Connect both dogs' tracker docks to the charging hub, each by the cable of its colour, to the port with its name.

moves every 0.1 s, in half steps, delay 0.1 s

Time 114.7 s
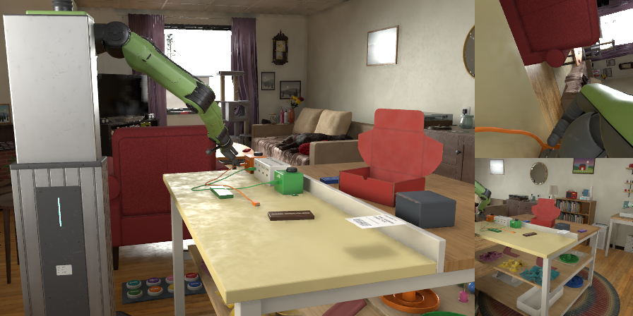C510 R504591727562575521472497596002t517535624i516559625m507544572r490540565e470515633

R503502500t497496501i500501500m500500502
Rt498499500i501494499
R503502500t498501500i501493500
hold
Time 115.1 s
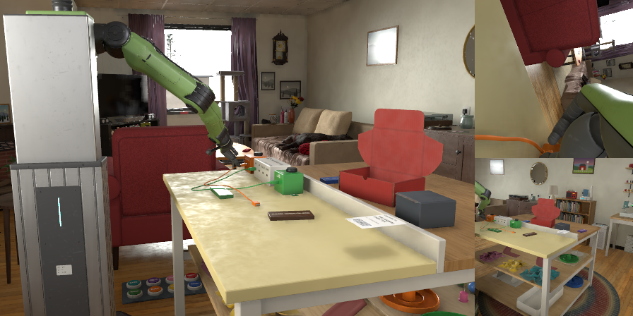C510 R504591727562575521472497596005t517531625i516559625m507544574r490540566e470515633

Rt498501500i500495500
Ri501494499
Rt498504499i501496499
Rt498508497i501493497m500500499r500500499
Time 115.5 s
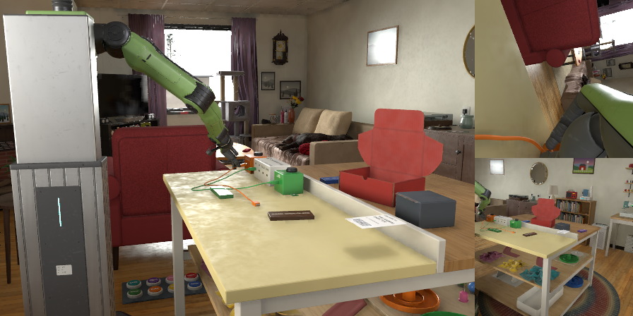C510 R504591726562575521472497596001t517532625i517552626m507544574r490540566e470515633

Rt499509498i501494498m500500498r500500498
Rm500500497
Rt498508498i501493498r500500498
Ri501492497m500500498r500501498
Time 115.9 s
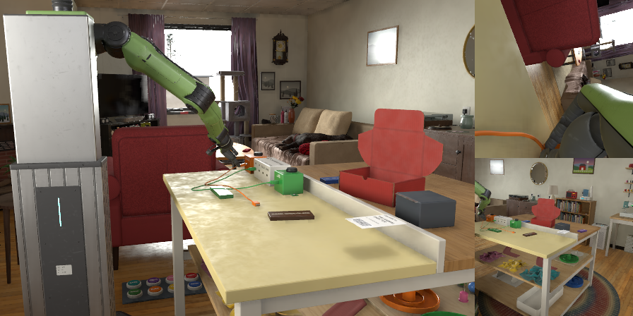C510 R504591726562575521472497596000t518536624i517551625m507544571r490540564e470515633

Rt499510497i502490496m500500498r500501498
R506498500t499511497i502489496r500501498
R509496497t499513496i502488495m500500498
R511496497t499514495i502486494r500500498
R513496499t498515495i502485494m500500498
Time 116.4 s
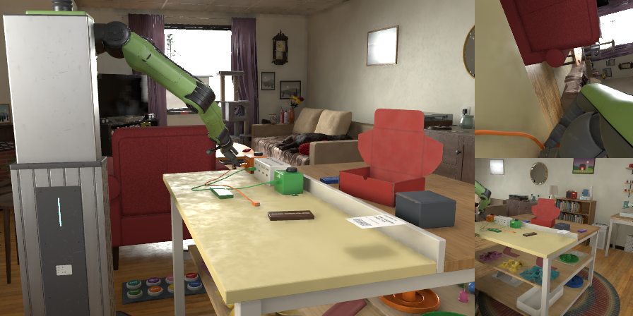C510 R505591726562575521472497596000t518536624i517551625m507544569r490542561e470515633

R516498499500500497500t498516494i503484493
R518500499t498517494i503482493r500500499
Rt498518493i504481492m500500499
R516502499t498519493i504480491r500501499
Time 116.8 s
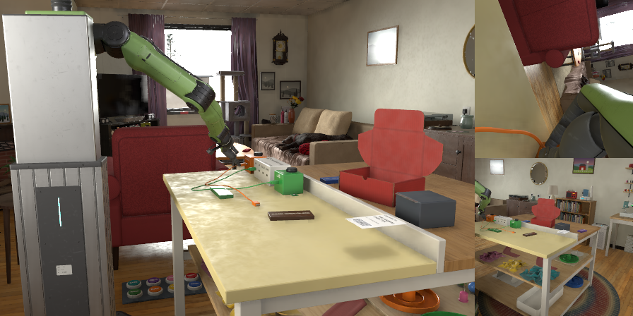C510 R505590726562575521472497596000t519537624i517551625m507544567r490541560e471514633

Rt498522492i504478490m500500499
Rt498523491i504477489m500500499r500501499
R516502499t499524490i505476488m500500498r500500499
R518500499t499526489i505475487
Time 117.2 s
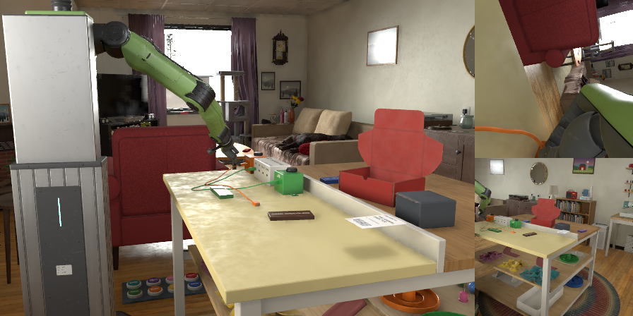C510 R505590726562575521472497596000t519537624i517550625m507544566r490542559e471514633

R523498500t499527488i505474486r500500499
R525500500t499528488i505472485m500501499
R528502501500502497500
R528504501t499529487i506470484m500501499r500501499
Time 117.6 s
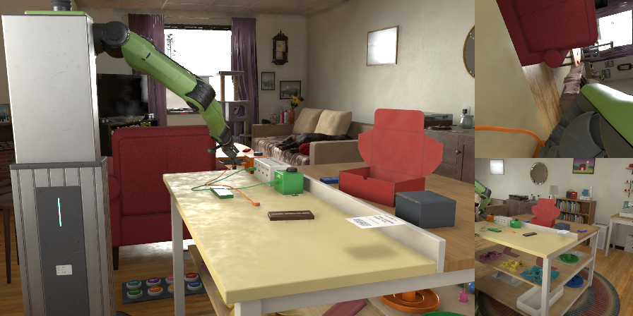C510 R506589726562575522471496596000t520537624i517551625m507544564r490542558e471514633

hold
hold
hold
R516504499
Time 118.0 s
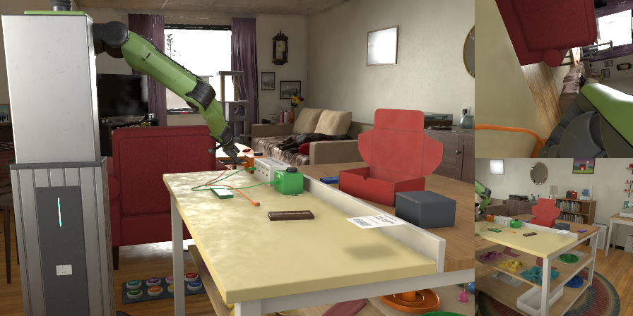C510 R507589726562575522472496596000t520538624i517551625m507545564r490543557e471513634

R507504499499500499500
R500502500
R494500500
R494498500500500500500
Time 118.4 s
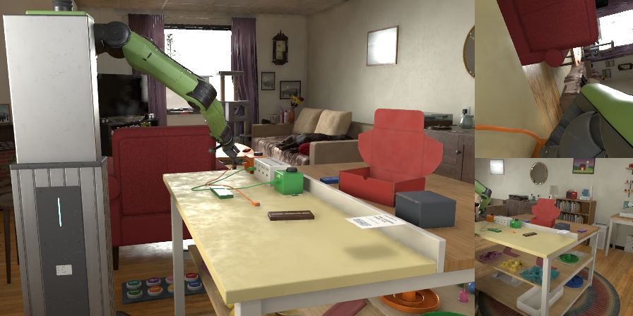C510 R506589726563575521472497596000t519538624i517551625m507545564r490543557e471513633

Rt500526489i506473486m500500499r499500499
Rt501528488i506472485
Rt501529487i506470484
Ri506471485
Rt500519492i504481491m500499503r501499502
Rt498501498i500503499m500498507r501497506
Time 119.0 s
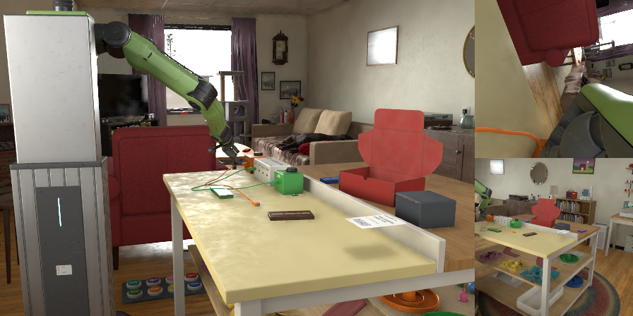C510 R506589726562575521472497596000t518537625i517550625m507545563r489543556e472513633

Rt498488499i498519500m500499507r500499507
Rt497486500i498521500m500499508r500498508
Rt498485500i498519500m499500506
Rt499493500i499507500m500499503
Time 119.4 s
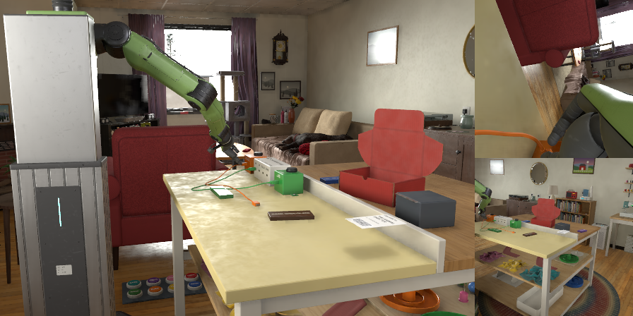C510 R506589726562575521471497596010t515529624i516564625m507544570r490541563e472513633

Rt500498500i500501500m500500502
R499498499
R493488498497500500500t500501500
R487476496496500499500
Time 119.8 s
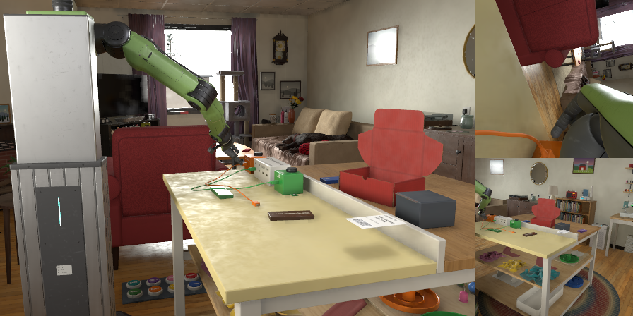C510 R506589726562575521471497596020t515522624i515571625m507543574r490540566e472513633

R480462491493498498500
R476456484490500498500
R482466473490510501500
R495482460490522501500
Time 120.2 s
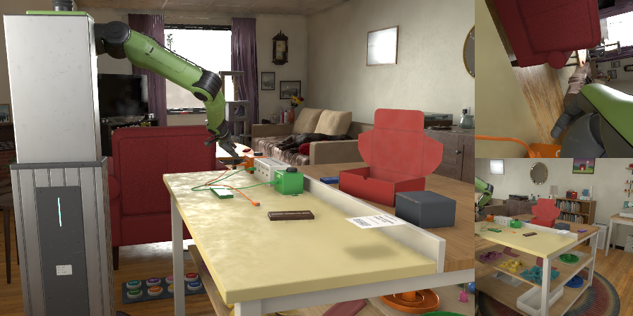C510 R502582724563575518471502596019t515523624i515571625m507543575r490540566e477503632

R502494451491532503500
R507498444494536503500
R510500441494536500500
R510502441497536497500
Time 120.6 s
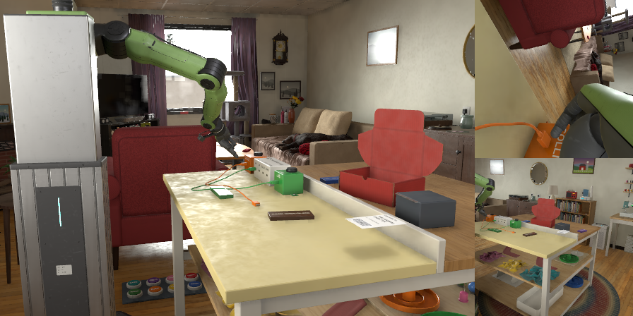C510 R502579714563577500492507599019t515523624i515571625m507543575r490540566e481494633

R508502439499538496500
R507502438499538496500
R505502436500536494500
R505502436502534493500
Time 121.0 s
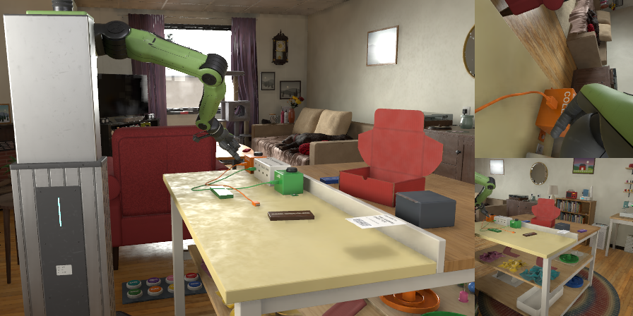C510 R504580700563576481520508598019t515523624i515571625m507543575r490540566e482491631

R508504437503534494500
R508504437504536493500
R505504436503536492500
R504504435503534492500
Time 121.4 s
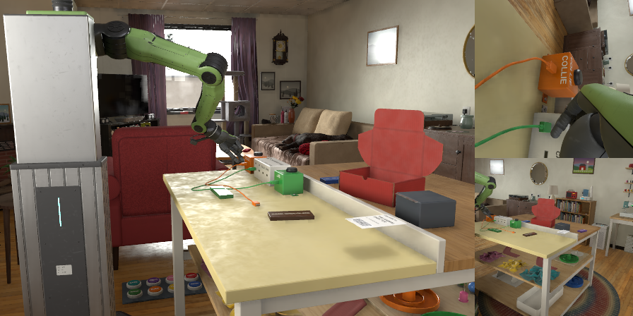C510 R505580686559574467545505589019t515523624i515571625m507543575r490540566e482491628

R505502436504534490500
R505500436504534490500
R505502436504532490500
R505502436506532489500
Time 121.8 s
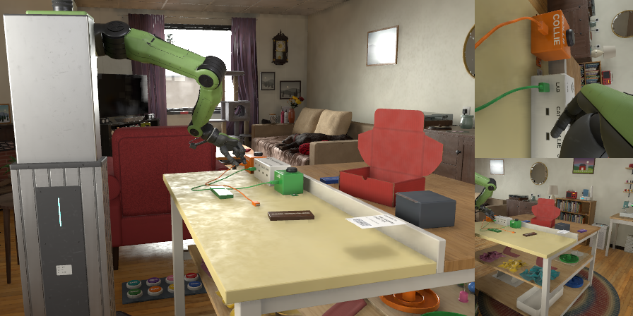C510 R506580672554571455566498575019t515523624i515571625m507543575r490540566e480494624

R504502435504534487500
R504502438504532487500
R502500451504524490500
R502500465503518492500
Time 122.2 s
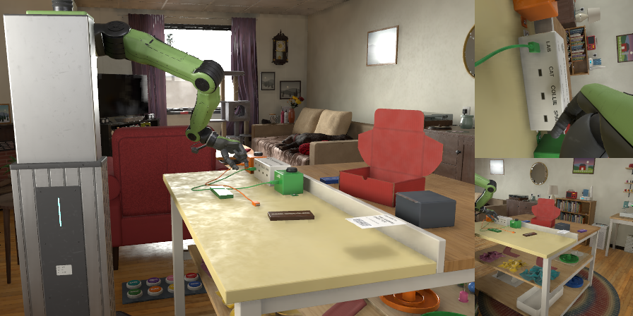C510 R507581657548569445582489557019t515523624i515571625m507543575r490540566e478497619

R502500482501510496500
R500500494
hold
R499500501500500500500
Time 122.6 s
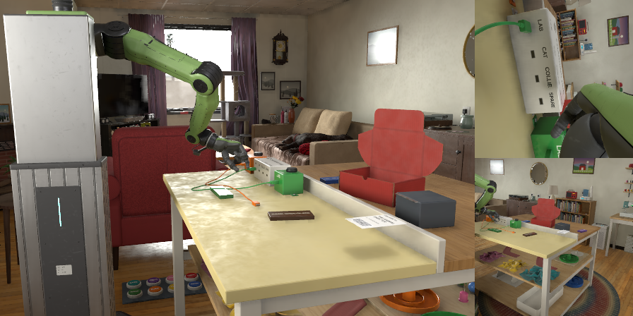C510 R507581652545568442585485550019t515523624i515571625m507543575r490540566e477498617

B499500500
B492500497
B478500491
B462501482
B451501475
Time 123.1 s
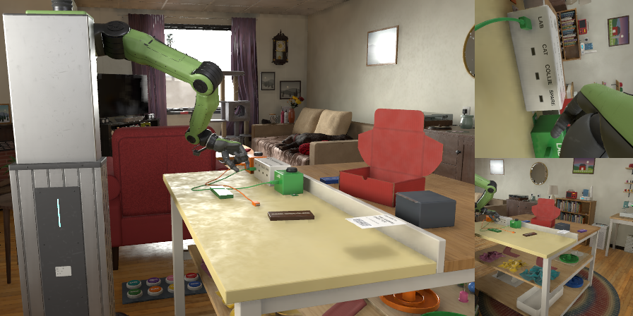C510 R507581650545568442586485549019t515523624i515571625m507543575r490540566e477499613

R502498487 B445502474
B444502475
B448502477
B458501483
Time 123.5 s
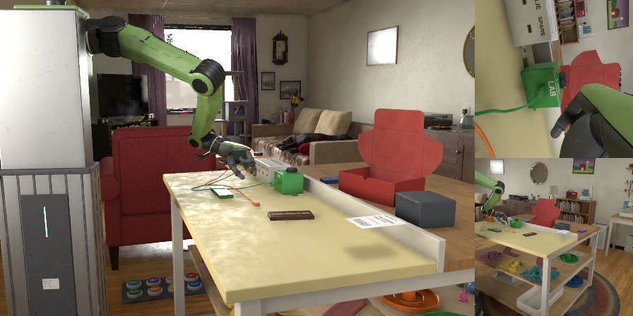C510 R512581614541568439589485543019t515523624i515571625m507543575r490540566e479498582

B472501488
B488501494
R500500508
hold
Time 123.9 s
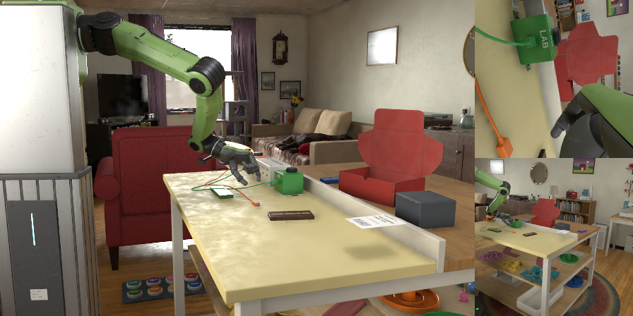C510 R513581594539568438591485539019t515523624i515571625m507543575r490540566e479498564

hold
hold
hold
hold
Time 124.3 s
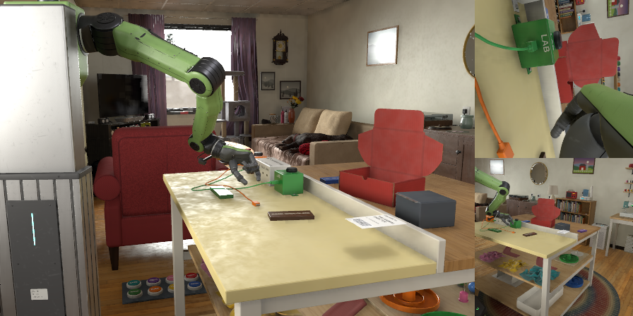C510 R513581597539568438591485540019t515523624i515571625m507543575r490540566e479498565

hold
R503516500499502504500t500501500i500499500 B500500500
R509534495497502508500t501506499i501494499m500501499
R511550492498504513500t500501500i500499500m500501500
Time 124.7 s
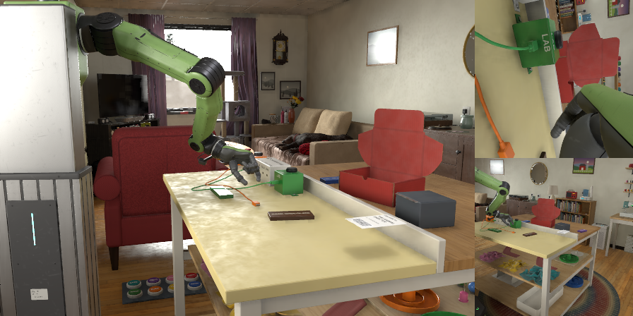C510 R513582597538568437591486539019t515523624i515571625m507543575r490540566e479500564

R516560493497504514500t501509498i501491498m500500499r500500499
R511556495501504513500t500497501i499502501m499500500r500500501
R506542497505502509500t500497501
R501526499506500506500m500500501r500500501
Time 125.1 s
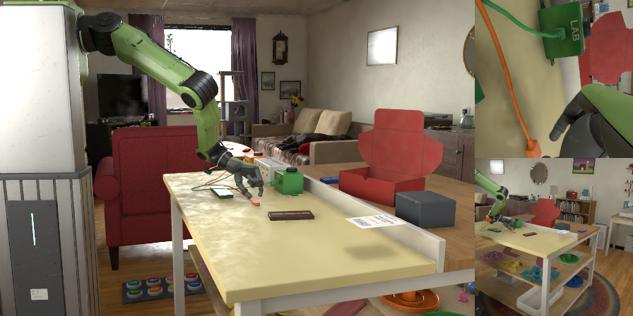C510 R516594595529570435593495537010t515529623i516565624m506543574r490540565e473509564

R499516499506500503500
R500506500504500501500
hold
hold
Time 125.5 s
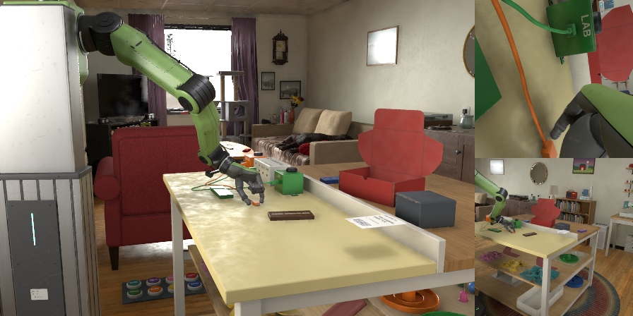C510 R516598595527574438593497536017t514524624i515569626m506543575r490540567e472510563

Rt501506500i500494500
hold
Ri500493500
Rt502505500i501493500
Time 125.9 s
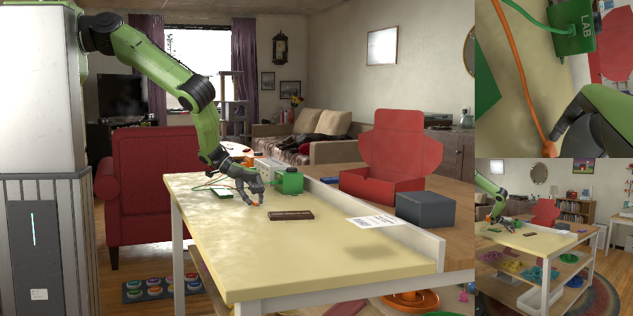C510 R516598595527574438593497536011t514528625i515564626m507543575r490540567e472510563

Rt502505500i501493500
R500500500t501505500i501493500
Rt502506499i501493498m500500499r500500499
Rt503516494i503483493m500500497r500500497
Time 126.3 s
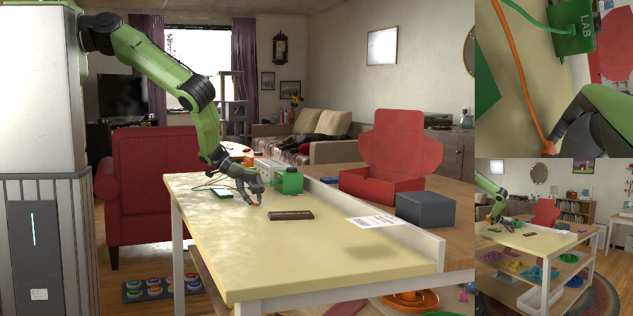C510 R516598595527574438593497536007t514530625i515560627m506543575r490540567e472510563

Rt504526489i505474487
Rt504529488i505473487m500500497r500500497
R500496500t503521493i503481492m500500497r500500497
R500490500500500497500t503517495i503484494m500500497r500500497
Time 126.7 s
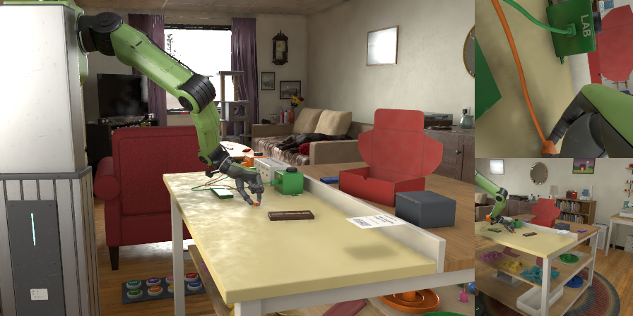C510 R516598595527574438593497536005t514531624i516558625m507544571r490540563e472510563

R500476500500498494500t502513496i502488496m500500497r500500497
R499460499499496490500m500500497r500500497
R499448504497492489500m500500497
R496446513496488490500m500500497r500501497
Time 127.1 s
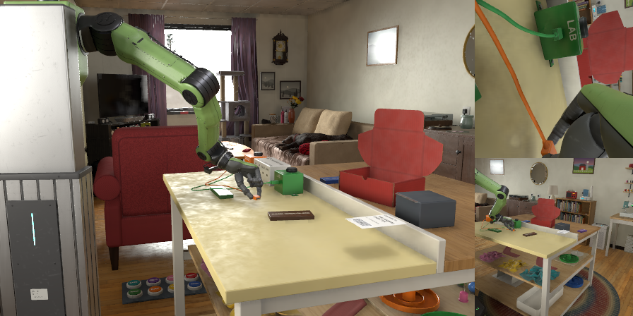C510 R516592595532572438592492538005t514531624i516559626m507544568r490540559e475506563

R495454530496482496500
R495472549496476504500m500500497
R495486564493470510500r500501499
R494492569494468511500
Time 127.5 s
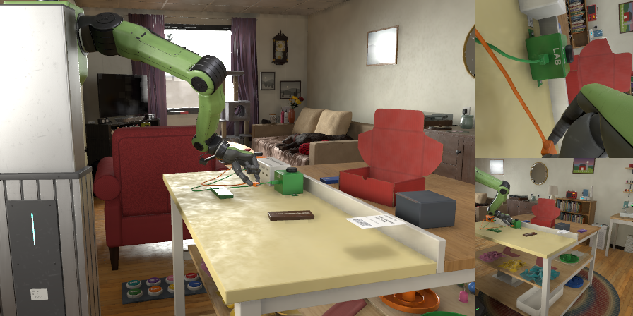C510 R516583603542570442585493552005t514531624i516559626m507544564r490541557e480497566

R493492571496466513500m500501499r500502499
R492492569496466510500
R493490568496466510500
R493492568497466508500
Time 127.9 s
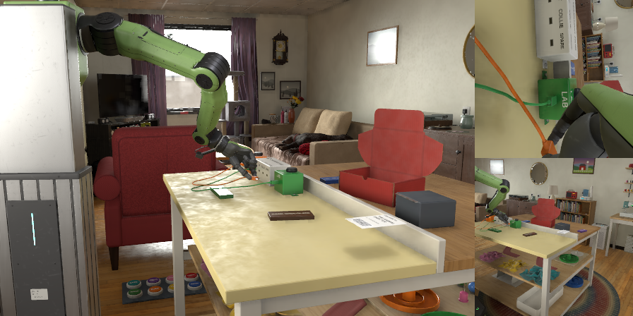C510 R515582618549572451569502572006t514531624i516559626m507545563r490543556e483495571

R492492569497466508500
R493492568497466508500
R493490568498464507500
R493490568498464507500
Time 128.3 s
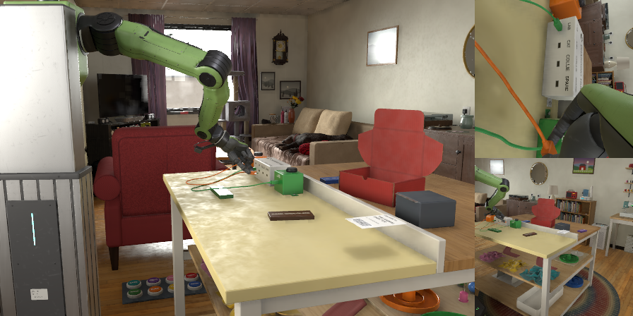C510 R513580634556574463548507587006t514531624i516559626m507545563r490543556e484493575

R492492566499464504500
R492490566500464503500
R490490565500464503500
R492490566501464501500
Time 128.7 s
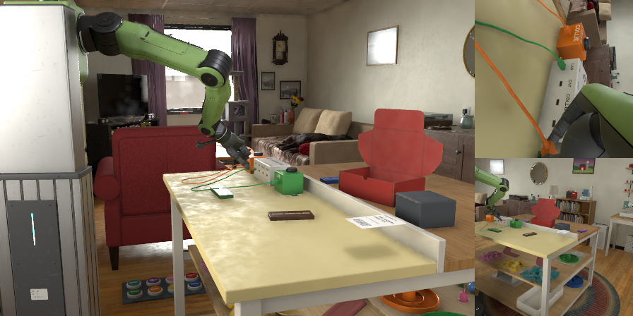C510 R512578649562575478523510597006t514531624i516559626m507545563r490543556e485492578

R490492565503464500500t502514496i502486495
R492492563504464499500
R492492563506464497500t502517495i503483494
R490492562507462496500t503520493i504481492
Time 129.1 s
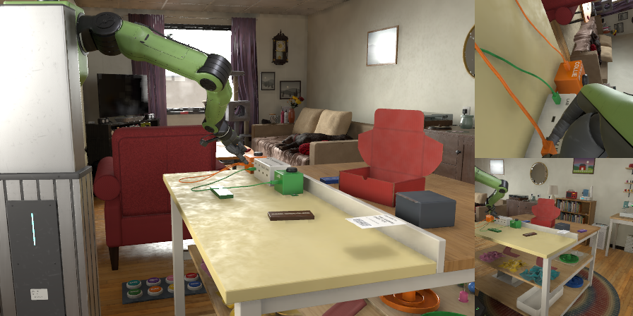C510 R510577663566575497496508600006t514531624i516558626m507545563r490543556e484495580

R490494556507466496500t503523492i504478490
R492496544507476496500t504525491i504476489
R495498527504486496500t505528489i502474487
R497498511t506520493i501481492
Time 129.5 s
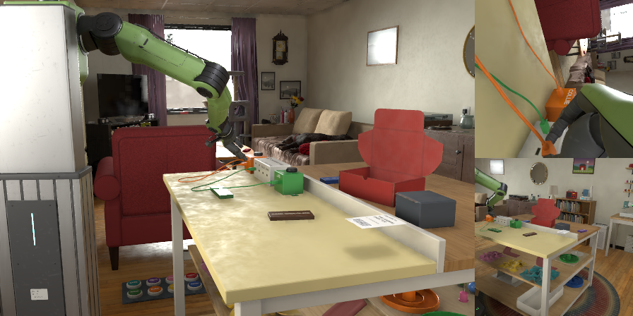C510 R509575674567572515475503597005t512531624i517558625m507545563r490543556e482501581

R500500503500498500500t505513496i502489496m500500499
hold
hold
hold
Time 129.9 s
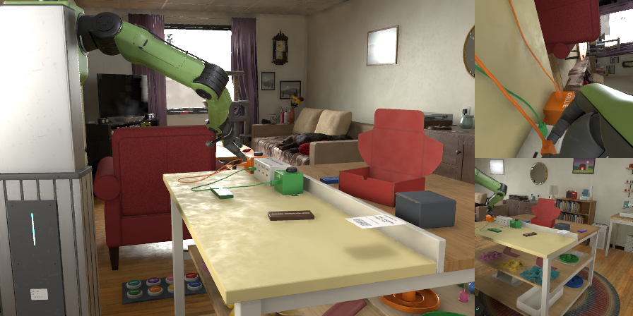C510 R509576675568572516473503596006t515531624i516559626m507545562r490543556e482502581

R500498500500500500500
hold
hold
R500502500
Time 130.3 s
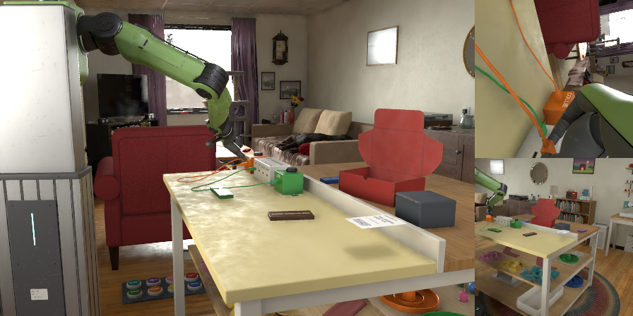C510 R509575675567572516473503596006t516531624i516559626m507545562r490543556e482502581

R506514497t501512497m500500501
R514528495500502500500
R523544492501502499500
R531556489500502497500
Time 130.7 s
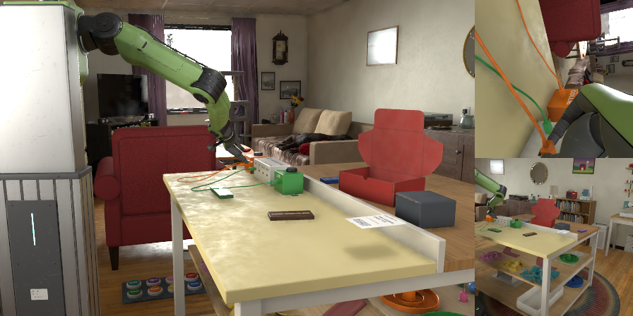C510 R511579674568572516474503597006t515531624i516559626m507545563r490543556e480505580

R534552492500502497500
R531538498503502497500
R524520502
R517506503
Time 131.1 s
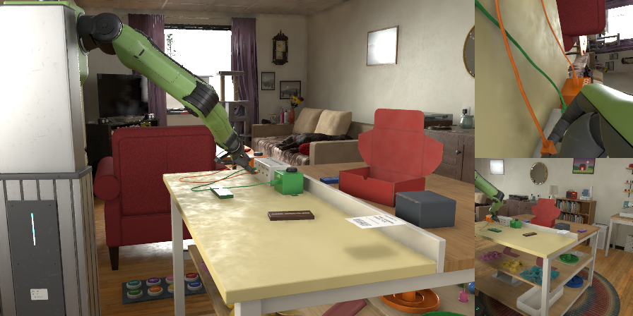C510 R518589673569570516475502597006t515531624i516559626m507545563r490543556e474515582

R510500502501500499500
hold
R499498501
hold
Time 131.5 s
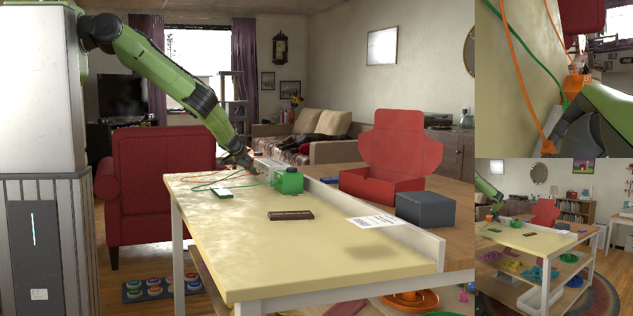C510 R520590673570570516475502597006t515531624i516559626m507545563r490543556e473516583

hold
R504500501501496499500
R507502502503494497500t500513496i502487495
R510504502503492497500
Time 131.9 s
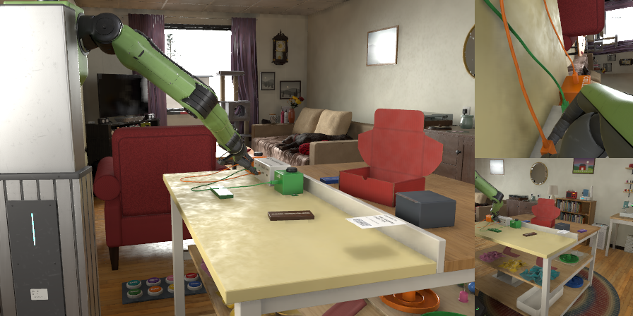C510 R520590673570569518474501596006t515531624i516559626m507545563r490543556e473516583

R510502502501494496500
R510502502501496496500
R511500500t501515495i503484494
Rt500518494i503482493
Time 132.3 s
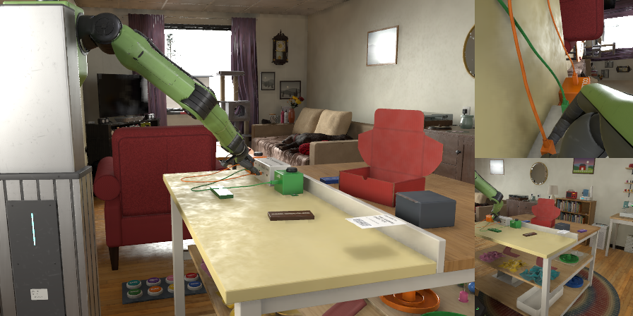C510 R522590674571567522470501595006t516531624i516559625m507545563r490543556e473517584

R508502500t500521493i503479492
Rt500523492i503477490
Rt501526490i505474488
Rt501532486i506469484
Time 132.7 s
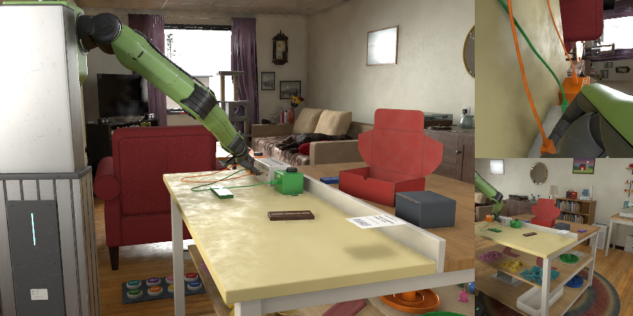C510 R522590674571567522470500595005t516531624i517558625m507545563r490543556e473517584

R511500500500500497500t503539481i506463478
R514500500499498496500t503539480i507462476
R516500499497496494500t503539480
R518502499496496493500i508461476
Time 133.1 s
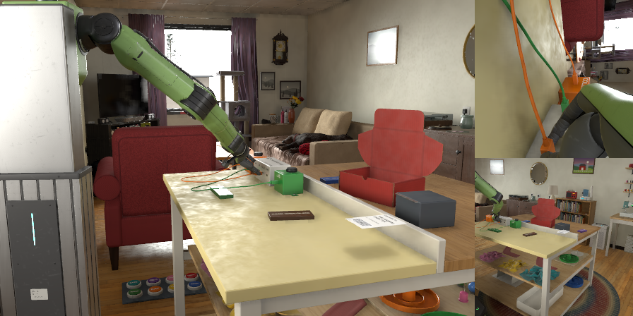C510 R522590674572566523469501595004t516532624i517558625m507545563r490543556e473517584

R521502499497498491500
R521502499499498493500t504539480
hold
R518504499
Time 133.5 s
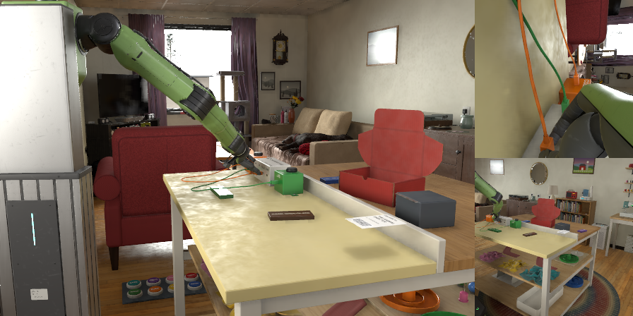C510 R523590674573564524466504594004t519534623i516559625m507545563r490543556e472518585

hold
hold
R516504496497500497500
R518504496497500494500
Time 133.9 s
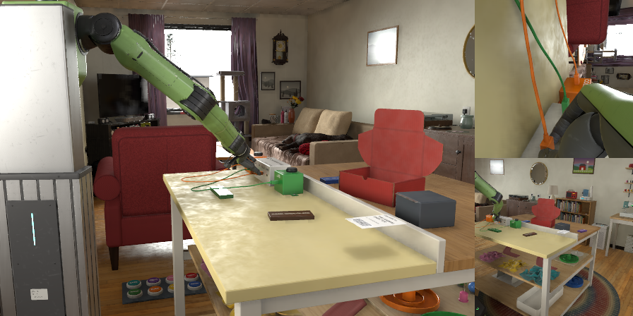C510 R524590674574563524466504594003t520535623i516560625m507545563r490543556e472518585

R520504495497498494500t501535481i509458475
R521504496497498494500
hold
hold
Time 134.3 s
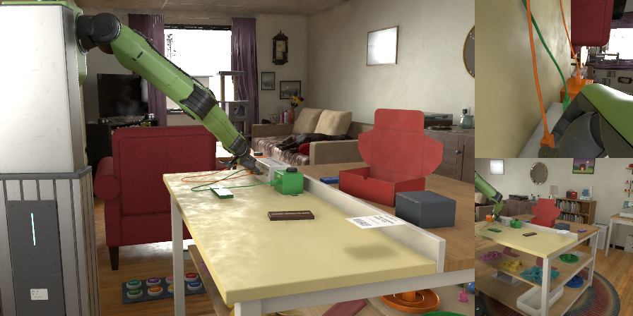C510 R524590674575561524464506593002t521537622i515562626m507545563r490543556e472518585

R511504497499504501500
R506502497501504504500
R501500499501506507500
R497498500501506507500
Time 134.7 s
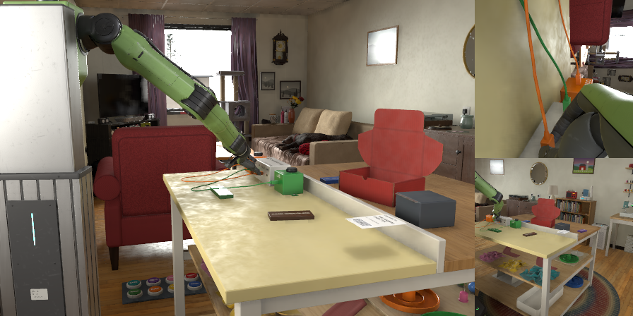C510 R524590673574563524465505594002t521537622i515563626m507545563r490543556e473517584

R497498500
hold
hold
Rt500518493i504476491
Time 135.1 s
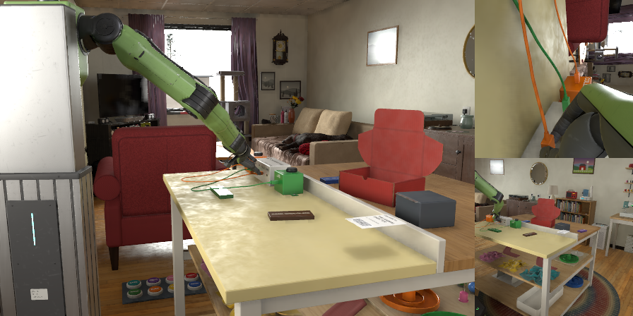C510 R524590673573565522467504594002t520537622i515563626m507545563r490543556e473517584

Rt501500500i500499500
Rt500499500i500502500
Rt500498500i500503500
Rt500497499i500503499
Rt499492500i500506499m500500502r500499502
